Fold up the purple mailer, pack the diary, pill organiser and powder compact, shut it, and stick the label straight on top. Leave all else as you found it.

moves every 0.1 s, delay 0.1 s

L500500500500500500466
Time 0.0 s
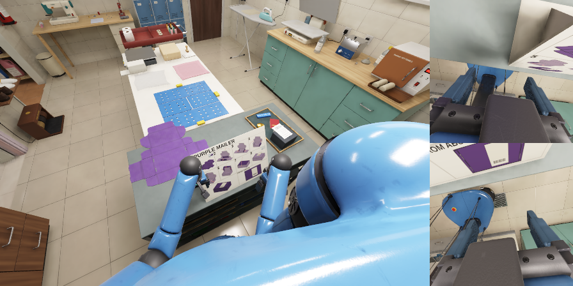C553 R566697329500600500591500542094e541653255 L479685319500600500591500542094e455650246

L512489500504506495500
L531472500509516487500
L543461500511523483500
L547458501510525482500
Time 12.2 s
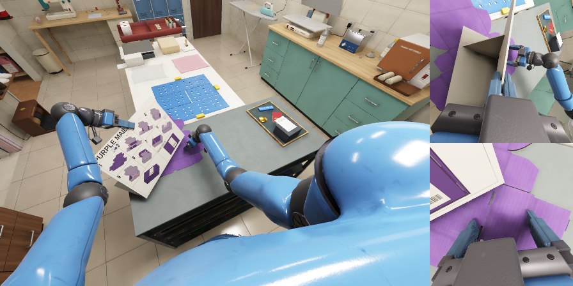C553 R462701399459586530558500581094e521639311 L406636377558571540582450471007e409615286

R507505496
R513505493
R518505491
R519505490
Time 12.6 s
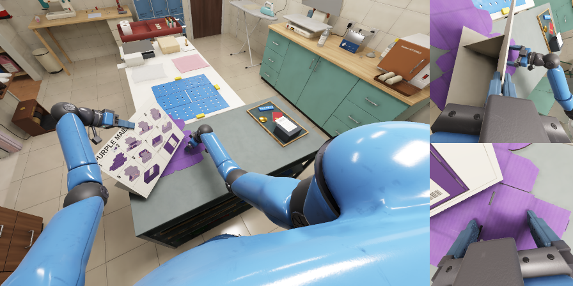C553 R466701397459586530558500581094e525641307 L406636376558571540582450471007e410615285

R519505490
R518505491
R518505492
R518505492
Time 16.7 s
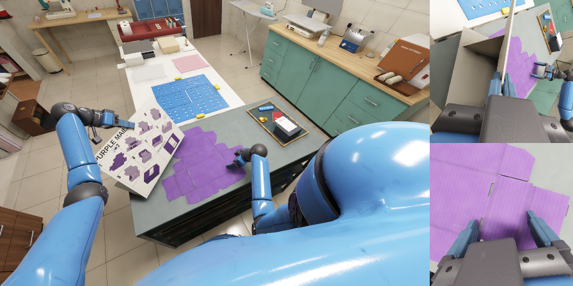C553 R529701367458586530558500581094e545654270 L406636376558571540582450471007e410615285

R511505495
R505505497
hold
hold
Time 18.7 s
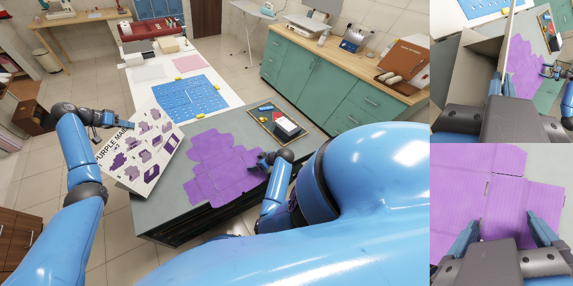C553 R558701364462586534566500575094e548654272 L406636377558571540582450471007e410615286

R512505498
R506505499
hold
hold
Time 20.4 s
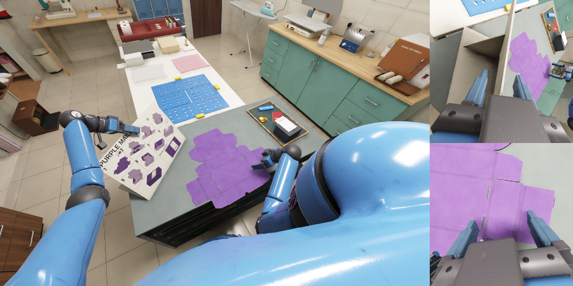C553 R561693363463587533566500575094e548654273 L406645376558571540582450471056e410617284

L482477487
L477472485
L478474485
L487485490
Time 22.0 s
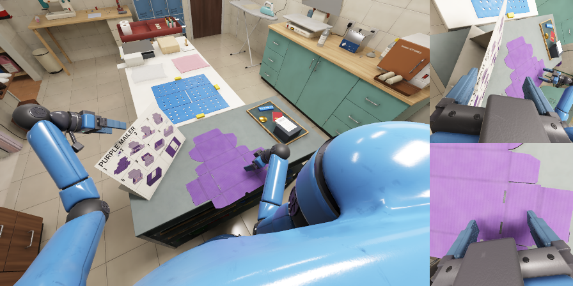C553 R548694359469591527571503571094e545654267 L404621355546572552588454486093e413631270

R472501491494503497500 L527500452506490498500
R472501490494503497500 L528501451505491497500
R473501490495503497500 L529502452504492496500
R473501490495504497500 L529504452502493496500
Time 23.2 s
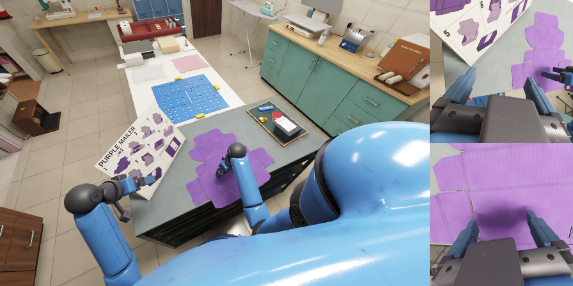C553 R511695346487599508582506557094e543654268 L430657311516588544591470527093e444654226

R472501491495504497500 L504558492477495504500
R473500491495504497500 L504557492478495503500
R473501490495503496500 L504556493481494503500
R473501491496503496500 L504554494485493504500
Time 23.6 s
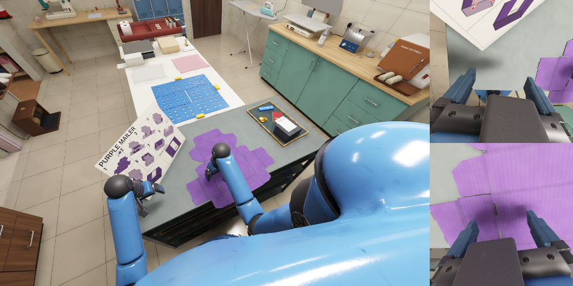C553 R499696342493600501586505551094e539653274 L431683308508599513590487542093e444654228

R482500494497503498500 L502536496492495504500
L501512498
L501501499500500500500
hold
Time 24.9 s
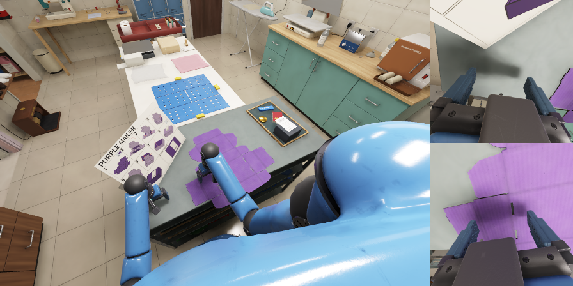C553 R493696340496600498588505548094e537653276 L432696307504600502588496548093e445654229

R500500500 B495488500
B493481501
B490474501
B487467498
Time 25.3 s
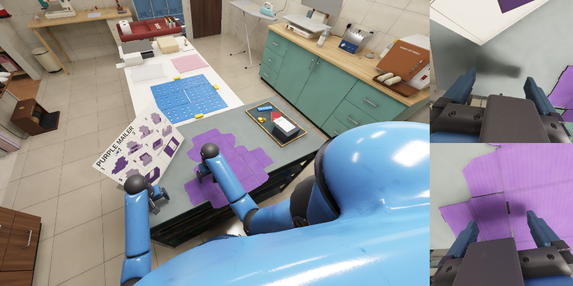C553 R494696341497600498588504548094e541653277 L433696307504600502587495548093e448654230

L505501504 B484461498
B485459501
B485456502
B484455502
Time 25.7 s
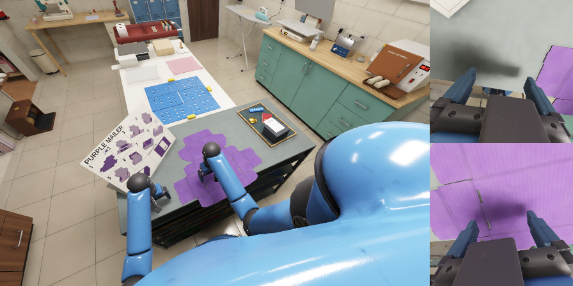C553 R496696344496600498588504548094e543654282 L435696311504600503588496548093e450654236

B483454502
B483455502
B482455502
B483456501
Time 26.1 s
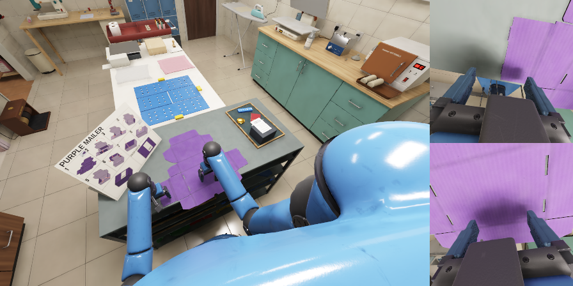C553 R496696344496600498588504548094e541654281 L435696311504600502588495548093e448654235

B484458501
B486462501
B487466501
B490472500
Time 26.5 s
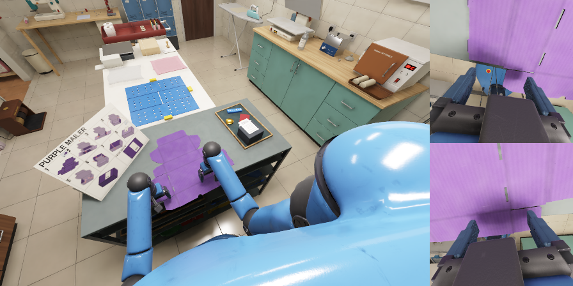C553 R495696344496600498588505548094e539653280 L434696310503600502588496548093e446654234

B492479501
B495486501
B496492500
hold
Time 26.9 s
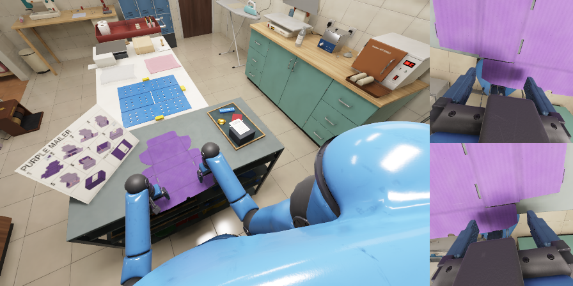C554 R491696339495600497588506548094e535653273 L431696306503600502588497548093e442653226

hold
hold
hold
hold
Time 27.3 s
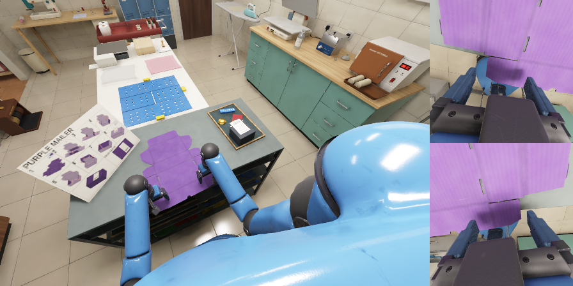C553 R493696340496600498588504548094e538653276 L432696307504600502587495548093e445654229

hold
hold
hold
hold
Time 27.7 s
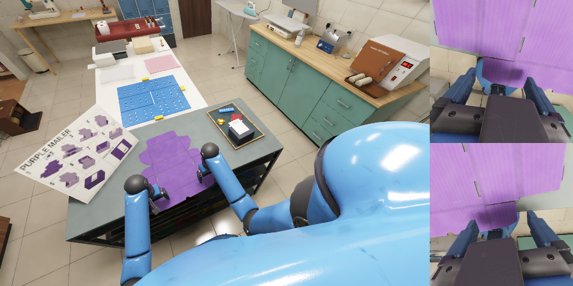C553 R493696340496600498588505548094e537653276 L432696307504600502588496548093e444654229

hold
R499511500 L501511502
R497521498 L501520502500501500500
R498520497 L501519501
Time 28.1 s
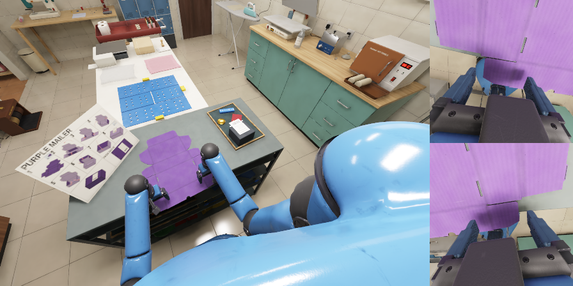C553 R492699340496600497588505548094e537653275 L432699307504600502588496548093e445654228

R498513498 L501513501
R493506496 L505506503
R489503494 L509501505
R491502495499500501500 L507501504
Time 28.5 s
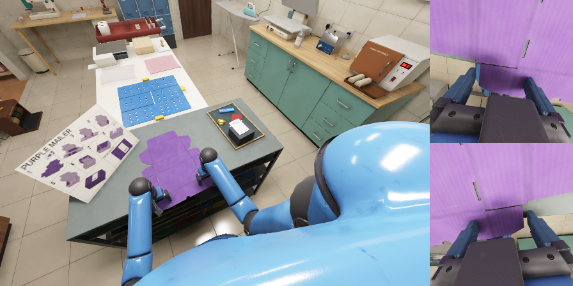C553 R490704339498600499588503548094e537653275 L434704309504600502588496547094e445654229

hold
hold
R494501498 L502500503
R492500498499501502500 L499498505500501499500
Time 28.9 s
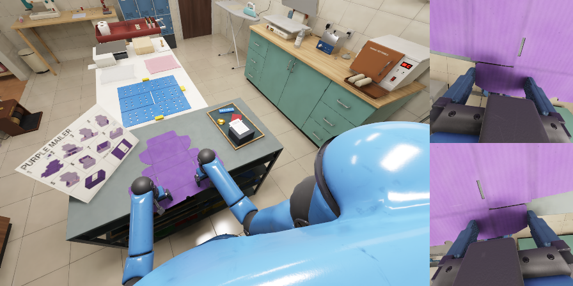C553 R490703339498600499588503548094e537653275 L434704308503600502588497548094e444654229

R485500498499504502500 L490498511500504499500
R481500499499506502500 L484499515501506499500
R485500499 L490500512501504498500
R491499498 L498499506501502498500
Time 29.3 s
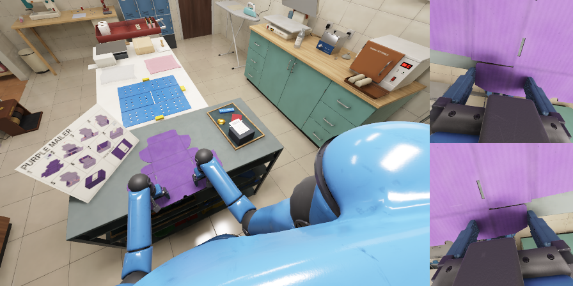C553 R486703339497600499591503542094e535653276 L428703312503600501590497543094e443653234

R494493498498500504500 L503493503502501497500
R494485498497500507500 L505486502504501493500
R493478497495500512500 L507478503506500488500
R491474495493500516500 L509473504507500484500
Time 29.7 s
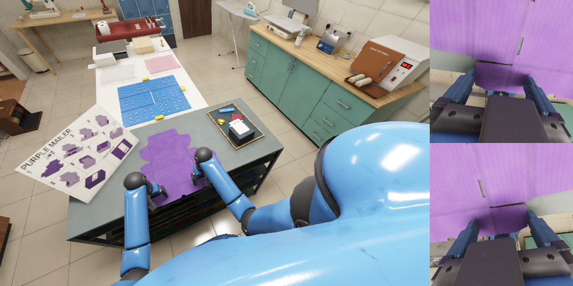C553 R485698339489599495590512541094e536653277 L428698312511599505590488542094e442653234

R488474494492500518500 L511474506508501482500
R487477494492499518500 L512478506509501482500
R491483497493499515500 L508484504507500486500
R499490500495500510500 L501490500504500490500
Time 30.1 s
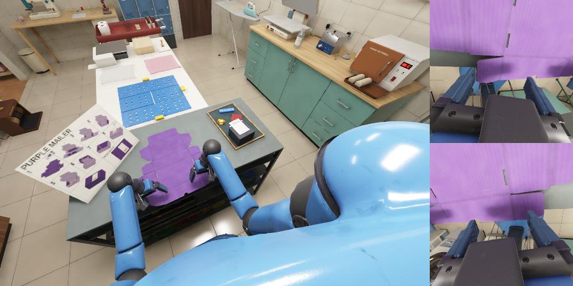C553 R481688337466593484584538539094e537653277 L432688314534593516584463538093e441653233

R517498507497500505500 L484498492502500495500
R532504514499500502500 L469504485
R524505511 L476504488
R508502503 L491502496500500500500
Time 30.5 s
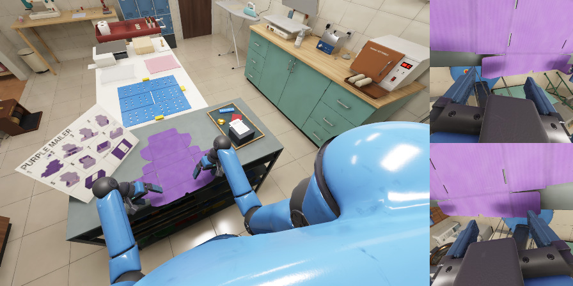C553 R489688341461590482582543538094e539653278 L424688310538591517582458538093e439653232

R501500500
hold
hold
hold
L501499500
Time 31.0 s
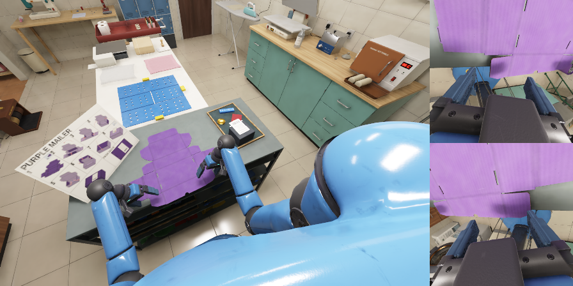C553 R490689341462591482582542538094e539653278 L423689310538591517582458538093e439653232

hold
L501500500
hold
hold
R506500508500498500500 L508500503500497500500
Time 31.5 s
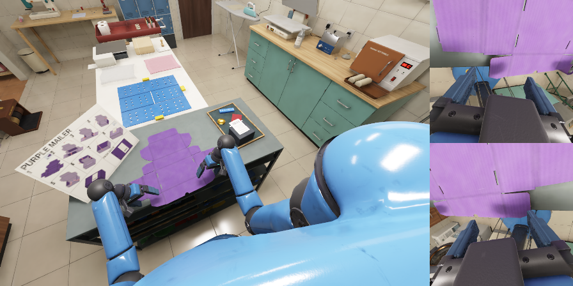C553 R490689341462591482582542538094e539653278 L424689310538591517583458538093e439653232

R511500516500496500500 L515500505500495500500
R508500512500497500500 L512500504
hold
hold
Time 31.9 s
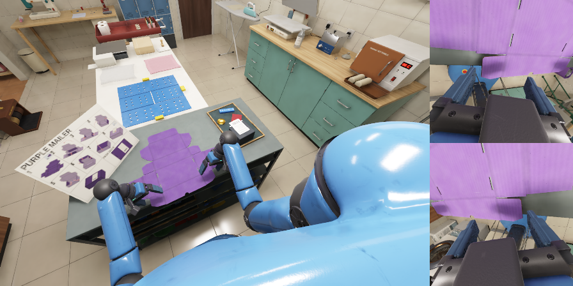C553 R493689345462591481581542541094e538652282 L428689312537591519581458541093e440653231

hold
hold
hold
R501509500502500496500 L501513500
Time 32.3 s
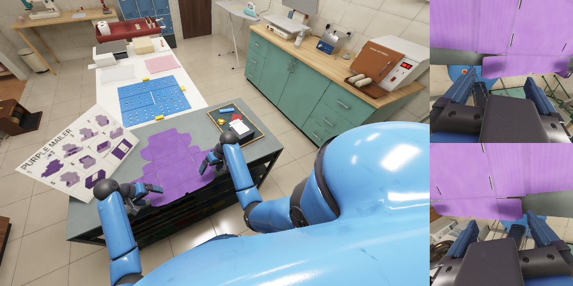C553 R493689345462591481581542541094e539652282 L428689312538591519581458541093e441653231

R501518500505500491500 L501525500500500501500
R499521500506500489500 L500518500
R499519500505500490500 L500506500500500501500
R496515498503500494500 L503504502
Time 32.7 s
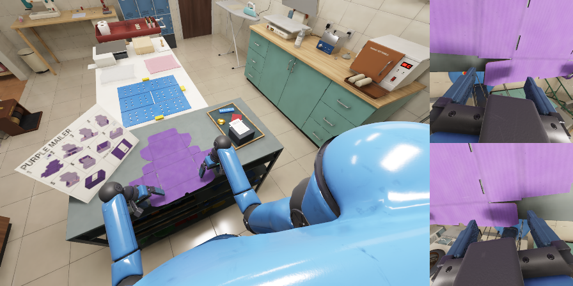C553 R492698345477597488586526544094e538653280 L428696312536591519581459541093e442653230

R492510496 L508506504
R490505494 L511504506
R488500493500500501500 L512499506
R488492494497500507500 L508494504501499499500
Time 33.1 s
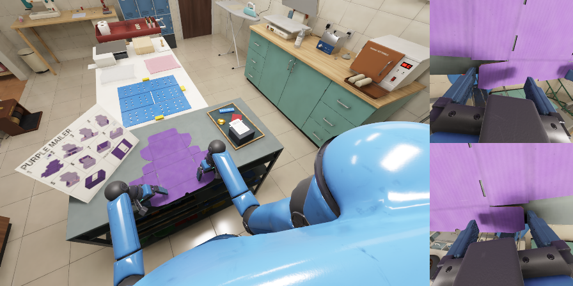C553 R488700343478597489586525544094e537653278 L432698314536591519581459542094e442653230

R488485494493500513500 L505491502501500498500
R486484493494500512500 L505490502
R485486492496500508460 L505491503500500499460
R484488492498500504460 L504492502500500499460
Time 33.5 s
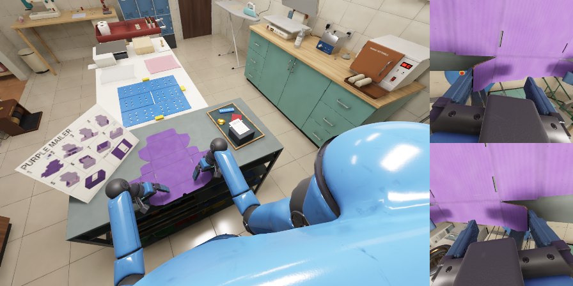C553 R483694340464591482581541541094e537653279 L434693315537591519581458542094e442653231

R484490492499500502460 L505491503501500499460
R484491492499500501460 L509491504
R485492492500500500463 L513493506500500500460
R485499492 L515499507500500500469
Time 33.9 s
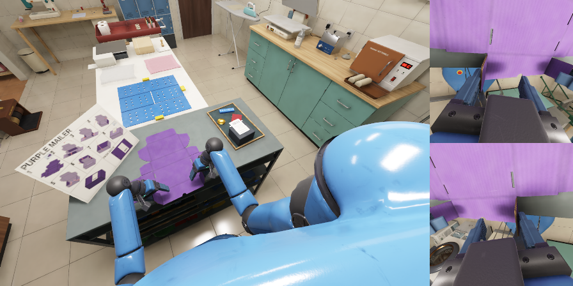C553 R476690337463591481581542541049e536653279 L438690317538591520581458541057e442653232

R486507493 L515506508500500500500
R487514493 L514513507
R487517493 L513517506
R490518495 L510518505
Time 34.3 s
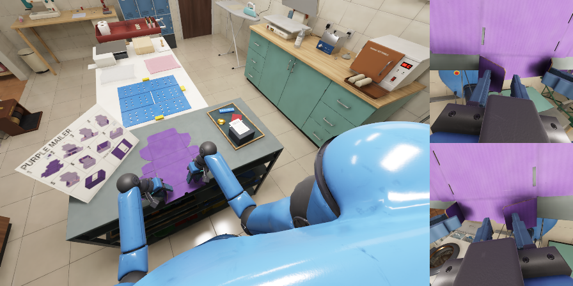C553 R470695333463591481581542541040e535653278 L444695320537591519581458541040e443653232

R493516497 L506516503
R497509498 L503510502
R499500499 L501501501
R499483501501500498500 L499481501498500503500
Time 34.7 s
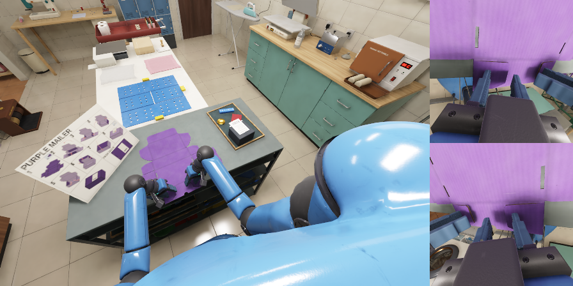C553 R468699333463591481581541541040e535653278 L446699321537591519581458541040e443653233

R499466506502500495500 L495464504497500506500
R501467522503500493500 L482466512497500507500
R504478536504500492540 L469478519496500507540
R508490545504500492540 L459491520496500507540
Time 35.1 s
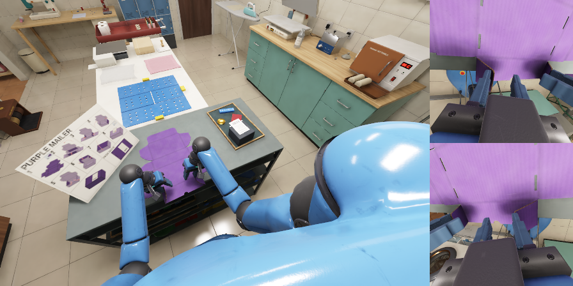C553 R469685344473595487585530543040e529650287 L436686327526595514585470544040e440651243

R513499547504500492540 L454499517496500507540
R522503543504500493540 L452503507496500508540
R530505538504500493540 L452505498496500508540
R535507534504500492535 L452507492496500508538
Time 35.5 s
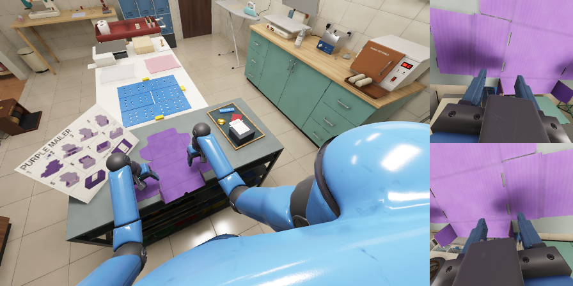C553 R478687360483598491588519544073e526646297 L417687329517598508587481545070e435648251

R536511531505500492500 L454510489496500508500
R535519527505500492500 L458519487496500508500
R531525521504500493500 L465525487497500508500
R519517511502500495500 L480517492498500505500
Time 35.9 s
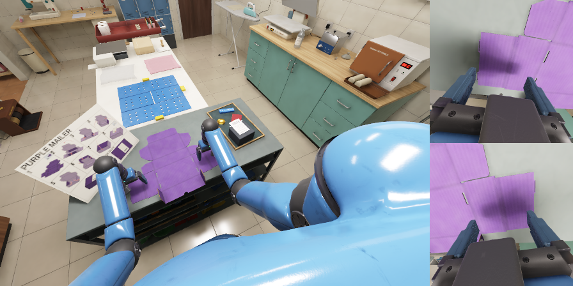C553 R493695373494600497589506545094e528645302 L399695324506600503589494545093e430647252

R506505503501500498500 L494505497
hold
hold
hold
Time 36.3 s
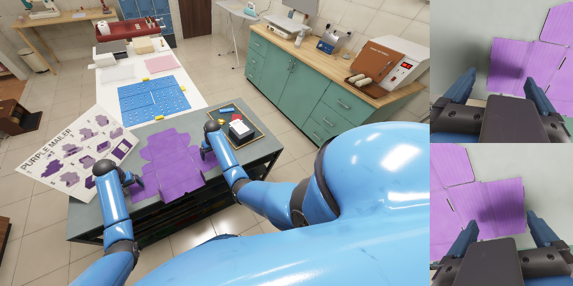C553 R495696374496600498589505545094e528645302 L397696323504600502589495546093e430647251

L500500500
hold
hold
hold
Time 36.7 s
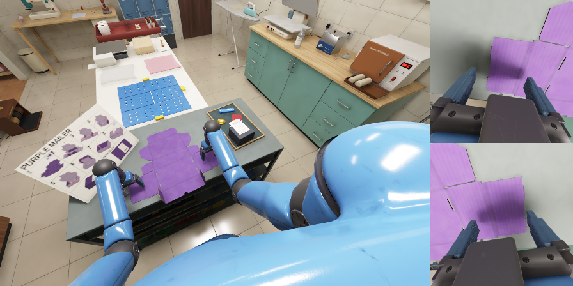C553 R495696374496600498589504545094e528645302 L397696323504600502589495546093e430647251

R503510503 L503505502
R505519506 L506509505500500501500
R504518505 L507511506
R500512501 L506511506
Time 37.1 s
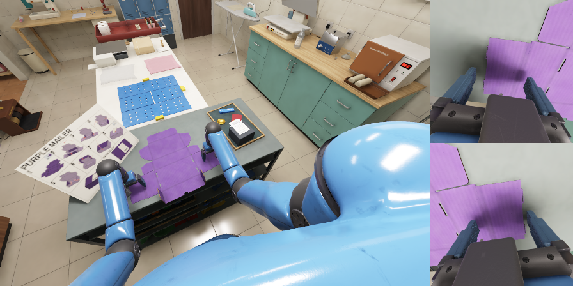C553 R496702375496600498589505545094e529644303 L399700325503600502589496546093e431647252

R494506497 L504511504
R489502494 L503510501
L506506503
R495502497 L509502505500499500500
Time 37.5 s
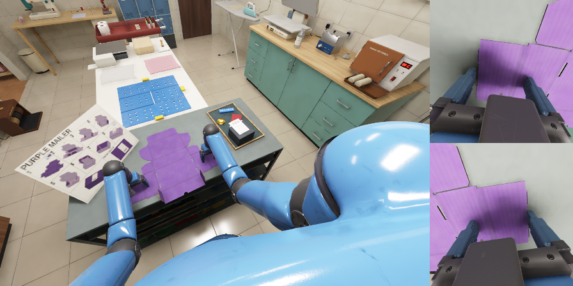C553 R493703375497600499589503545094e527644302 L400703327503600502589497546094e431647253

L508502504
R497501499 L508501503501500498500
R497496498499499503500 L507496503502500497500
R496490498498499505500 L507490503502500495500
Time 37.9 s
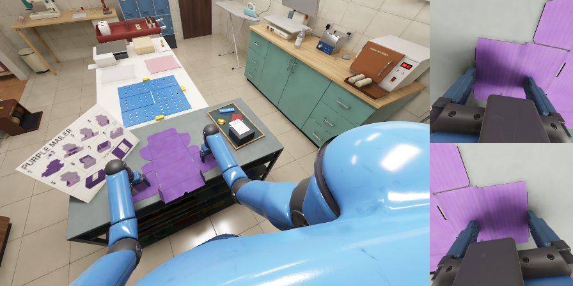C553 R494703375497600499589503546094e528645302 L402703327503600502589497546094e432647252

R494484497496500509500 L506483503504500491500
R492480496493500513500 L507480504507500487500
R490478494492500516500 L509478504509500484500
R489477494491500517500 L510478505509501483500
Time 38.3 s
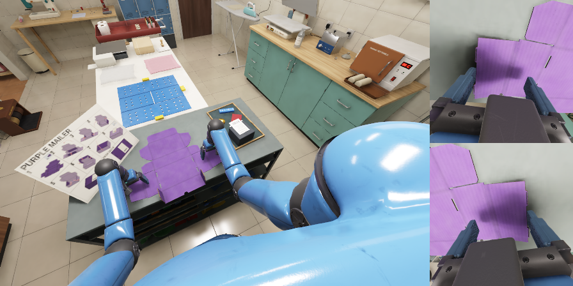C553 R493694375482598492587520544094e530644305 L403694328518598510587480546094e429647252

R488480493491499517500 L511479506509501483500
R489482494492499515500 L512481506508500485500
R489484494495500510500 L513485506505500490500
R488488494 L514489506
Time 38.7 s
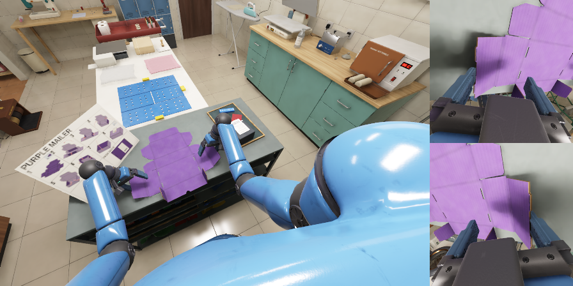C553 R489686372463591482581541542094e532643306 L407686330536591519581459542094e427646251

R488492493 L513492506
R492495495500500500500 L508495504500500500500
R503497501502500495500 L497497498497500505500
R513500507505500490500 L486499493495500509500
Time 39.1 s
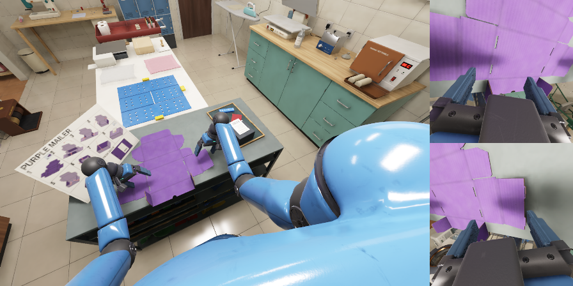C553 R486684370466592482582539542094e531643306 L410684331534592518582462543093e428646252

R521502513507500487500 L477501490494500512500
R521502518507500487500 L473503493493500513500
R502501526505500490500 L478502513495500510500
R480502532503500493500 L486501535497500507500
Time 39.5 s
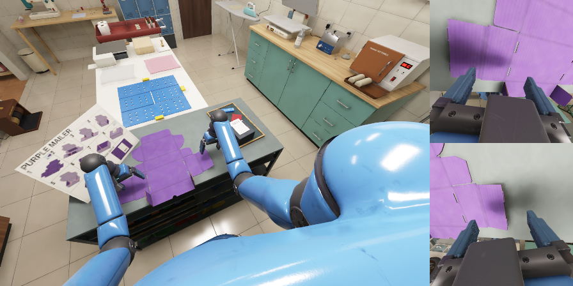C553 R492685379482598491587520545094e528641310 L399685331518598510587480545093e426644257

R469502533503500495500 L492502545497500506500
R465502528503500495500 L498503545497500505500
R461504514502500495500 L511504540498500505500
R460508501503500496500 L522508533498500505500
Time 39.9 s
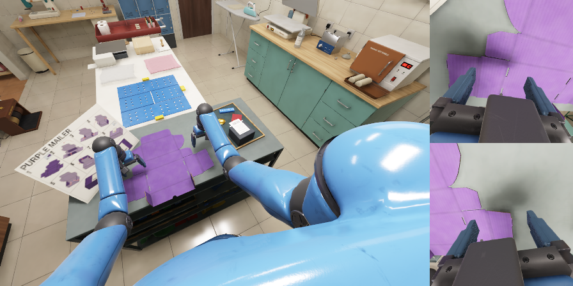C553 R475687389492600495588510546094e518630320 L401687351509600504588491546093e425633272

R470521495503500496500 L521520521498500505500
R482530495503500496500 L515529511499500505500
R492522497 L508522505
L502508502
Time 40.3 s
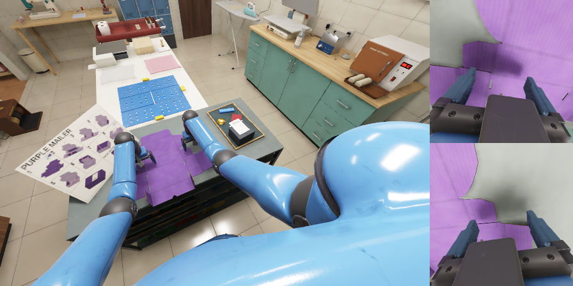C553 R467696388496600498589504546094e510626322 L406696357503600502589496546093e428629280

hold
hold
hold
hold
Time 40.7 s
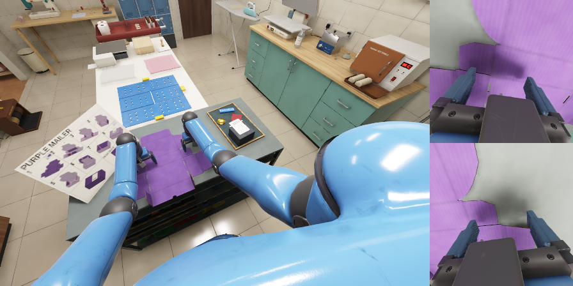C553 R467696388496600498589504546094e510626321 L406696357503600502589496546093e428629279

hold
hold
hold
R490499495500501500500 L488499498500501500500
R479499490500503500500 L476499496500502500500
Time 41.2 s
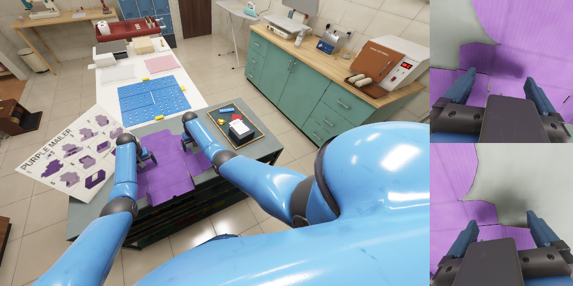C553 R466696387496600498589505545094e509626321 L404696356503600502589496545093e426629279

R474499489500503499500 L471500495500503500500
R476499490500502499500 L473500495500503500500
R485500494500502500500 L484499498
R496500498 L496500499
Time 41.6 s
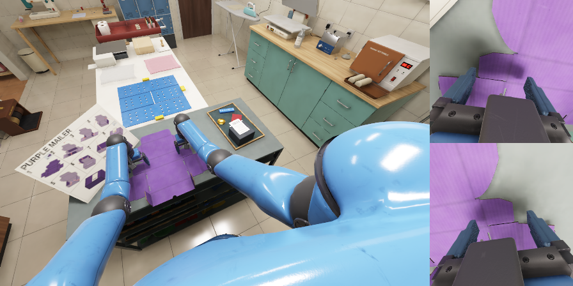C553 R457696384497600498591504542094e505623321 L394696355504600502591496542093e422627280

R501500499500500501500
L501499500
R501499500
hold
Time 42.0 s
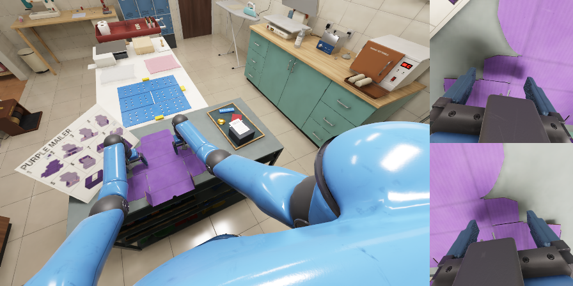C553 R456696383496600498591504542094e504623320 L393696355503600502591496542093e421627280

hold
R498500500
L500500500
hold
